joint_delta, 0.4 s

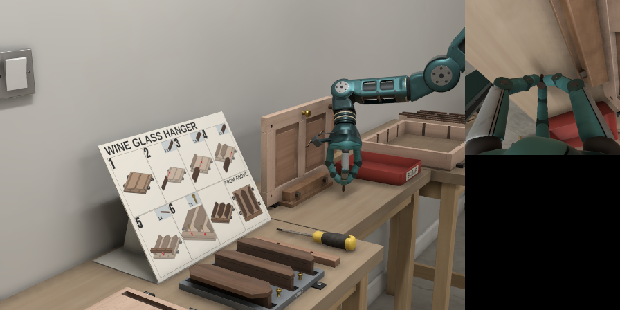R joints -79 29 54 38 -94 75, 97 439 48, 0 0 -100, 100 5 0, 9, tips 0 -14 150, 9 5 151, -12 7 152. Torso joints 811. Base. Camera -1587 497 574, 95 14 -26, 15 -99 -1

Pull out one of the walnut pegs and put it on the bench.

R505537411507519476491t500503498i486496492m517494491 B500500500
